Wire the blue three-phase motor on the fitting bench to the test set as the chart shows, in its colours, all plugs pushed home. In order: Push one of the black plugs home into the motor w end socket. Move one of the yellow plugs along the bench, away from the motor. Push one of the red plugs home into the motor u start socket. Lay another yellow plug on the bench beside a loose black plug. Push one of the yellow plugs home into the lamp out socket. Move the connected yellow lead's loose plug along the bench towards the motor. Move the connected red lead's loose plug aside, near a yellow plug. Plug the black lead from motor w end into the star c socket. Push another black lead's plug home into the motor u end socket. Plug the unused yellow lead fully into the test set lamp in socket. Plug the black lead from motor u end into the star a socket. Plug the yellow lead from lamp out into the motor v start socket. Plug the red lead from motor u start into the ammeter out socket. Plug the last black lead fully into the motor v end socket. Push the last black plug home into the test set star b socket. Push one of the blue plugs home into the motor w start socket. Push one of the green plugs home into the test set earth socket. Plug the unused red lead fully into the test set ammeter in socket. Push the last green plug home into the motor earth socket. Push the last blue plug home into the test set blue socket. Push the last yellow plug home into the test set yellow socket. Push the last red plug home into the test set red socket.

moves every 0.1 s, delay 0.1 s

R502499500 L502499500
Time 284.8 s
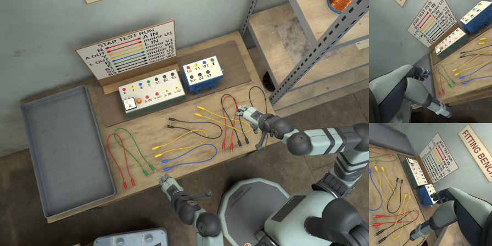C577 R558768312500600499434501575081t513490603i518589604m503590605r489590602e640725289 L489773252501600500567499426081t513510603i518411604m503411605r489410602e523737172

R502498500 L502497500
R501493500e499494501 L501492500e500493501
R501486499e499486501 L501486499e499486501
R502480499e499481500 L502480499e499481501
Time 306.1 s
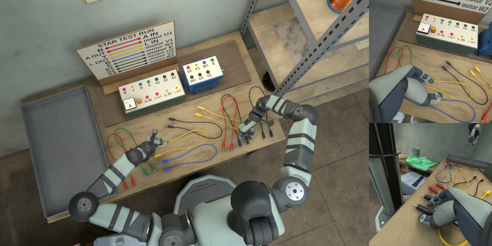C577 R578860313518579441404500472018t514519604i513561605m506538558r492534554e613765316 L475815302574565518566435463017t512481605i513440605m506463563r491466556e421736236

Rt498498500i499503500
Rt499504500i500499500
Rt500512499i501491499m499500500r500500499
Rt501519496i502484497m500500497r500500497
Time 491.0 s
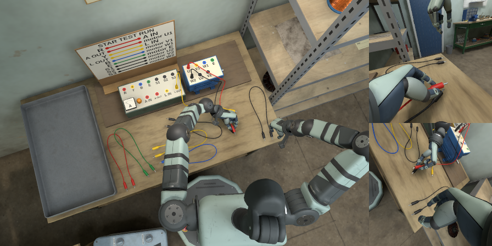C577 R603825313517594472446533578017t513519604i512560605m506536562r492534555e636712279 L558850327528575440410500457002t513471604i514450605m506462552r492464547e493772300

L513505513500484499500
L513512511500485500500
L511516508501489500500
L506519503501494500500t501491497
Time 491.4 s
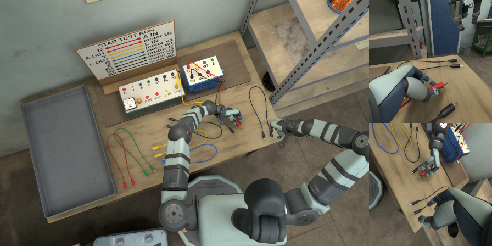C577 R603825313517594472446533578017t513519604i512560605m506536562r492534555e636712279 L565854333541575448422500438002t513471604i513450605m506462552r492464547e494773300

L501514499
hold
hold
Lt502491498
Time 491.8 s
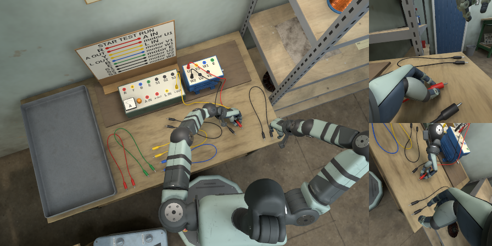C577 R603825313517594472446533578017t513519604i512560605m506536562r492534555e636712279 L566859334543575450424500435002t513471604i513450605m506462552r492464547e496779298

hold
Lt501494498i501506498
Lt499498499i500501499
Lt499500500i500499500
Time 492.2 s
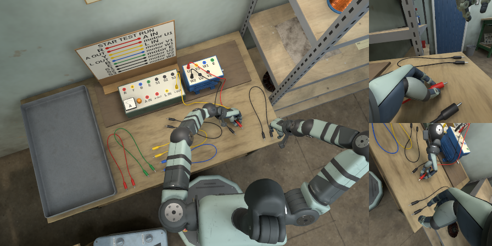C577 R603825313517594472446533578017t513519604i512560605m506536562r492534555e636712279 L566859333543575450424500435003t514471605i513450605m506462552r492464547e496779298

Lt499501500
Li500499500
Lt500501500
Lt500504500i499496500
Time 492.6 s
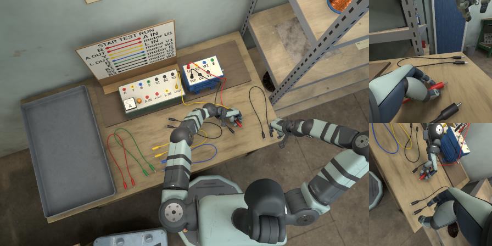C577 R603825313517594472446533578017t513519604i512560605m506536562r492534555e636712279 L566859333543575450424500435005t513473605i513448605m506462552r492464547e496779298

Lt500507500i500493500m500501504r500501503
Li500494500m500501503r500502505
Lm500501506r500502506
Lt500502500m500501506r500501505
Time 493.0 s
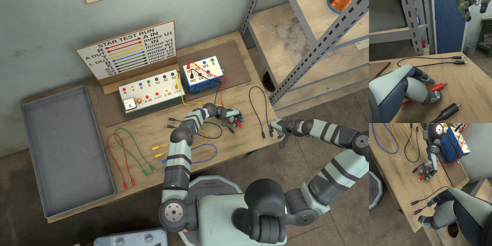C577 R603825313517594472446533578017t513519604i512560605m506536562r492534555e636712279 L566859334543575450424500435014t513479605i513442605m506463555r492466551e496779298

Lm500500505
L499498499t500502500i500499500m500500504r500500502
L498493501
L495488504
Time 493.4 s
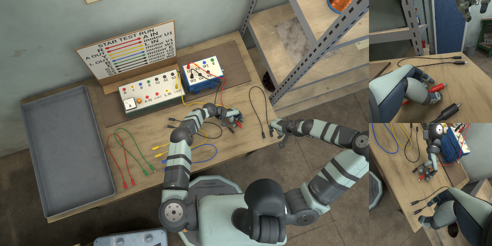C577 R603825313517594472446533578017t513519604i512560605m506536562r492534555e636712279 L566858334543575450424500435016t513480605i513441605m506464562r492466555e496779298

L491485507
L490486508
L494491505
L498497501
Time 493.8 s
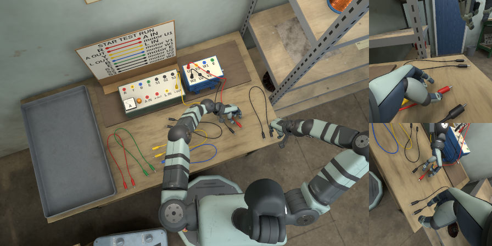C577 R603825313517594472446533578017t513519604i512560605m506536562r492534555e636712279 L563853337543575450424500435017t513481605i513440605m506464562r492466555e494775299

hold
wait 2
L499499498
hold
L498497498
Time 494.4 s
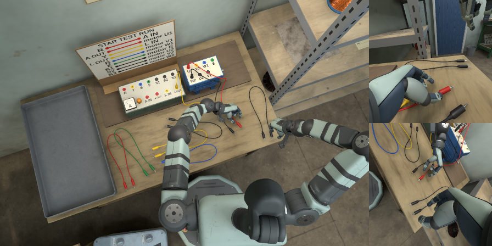C577 R603825313517594472446533578017t513519604i512560605m506536562r492534555e636712279 L563853337543575450424500435017t513481605i513440605m506464562r492466555e494775299

L497490497499499500500
L493485494499499499500
L483485487498498498500
L477491482498497498500
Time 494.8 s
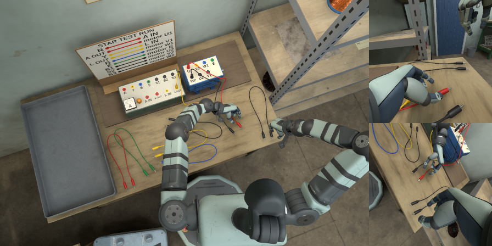C577 R603825313517594472446533578017t513519604i512560605m506536562r492534555e636712279 L561849336544574450425500434017t513481605i513440605m506464562r492466555e492770300

L478504483498497498500
L484515488498498498500
L492517493
L497514497499499499500
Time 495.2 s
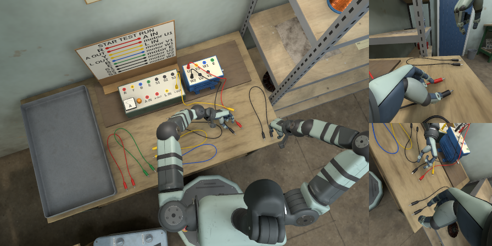C577 R603825313517594472446533578017t513519604i512560605m506536562r492534555e636712279 L553851330548571449428500431017t513481605i513440605m506464562r492466555e484767301

L499507498
hold
hold
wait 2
L503502495t500497500i499502500
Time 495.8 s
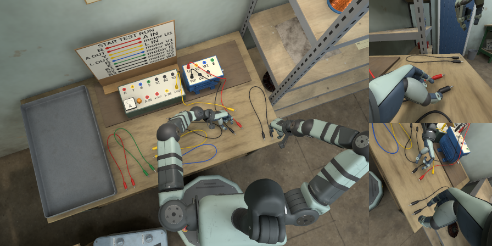C577 R603825313517594472446533578017t513519604i512560605m506536562r492534555e636712279 L553854330549571449428500430017t513481605i513440605m506464562r492466555e484771300

L507504491t500495499i500504499
L507508489t501489498i501510498m500500498r500500499
L506510491t500498500i500502500m499500500r500500501
L503509495t500495499i500505499m500500499r500500499
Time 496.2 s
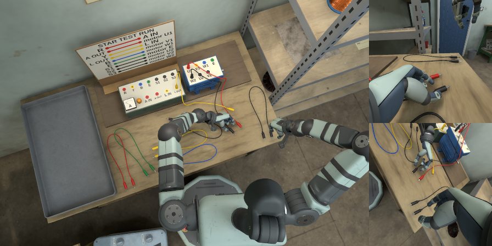C577 R603825313517594472446533578017t513519604i512560605m506536562r492534555e636712279 L555857327549571449428500431009t513476604i513445605m506464562r492466555e485772300

L501508497t499505501i499496501m500500501r500500501
hold
L500501499
Lt499504501
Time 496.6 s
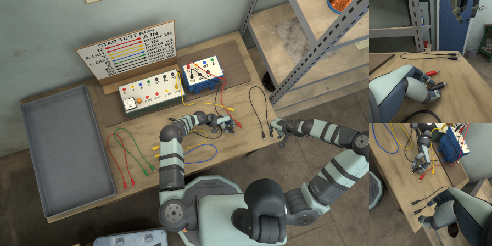C577 R603825313517594472446533578017t513519604i512560605m506536562r492534555e636712279 L556860326549571449428500431008t514475604i513445605m506464562r492466555e486775299

Lt499504501i500498501
Lt499502500
Lt499497500i500503500
Lt499495500i500505500
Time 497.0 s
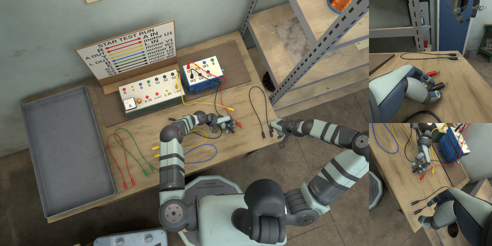C577 R603825313517594472446533578017t513519604i512560605m506536562r492534555e636712279 L556860326549571449428500431011t514477604i513444606m506464562r492466556e486775299

Li500506500
Lt498495500i500506500
Lt499495500i501507500
Lt499495500i501507500
